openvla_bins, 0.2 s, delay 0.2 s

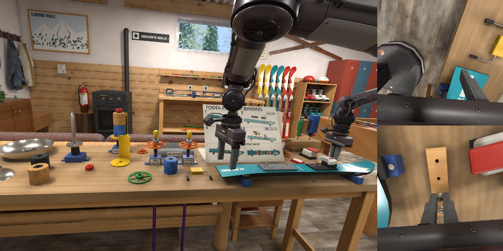R 756 165 964, -6 97 24, -14 -24 96, 9. L 129 121 634, -6 97 24, -34 -24 91, 68. Base. Camera 385, 6 -97 -24

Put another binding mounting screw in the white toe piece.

116 105 112 128 128 128 1 128 128 128 128 128 128 157 128 128 128
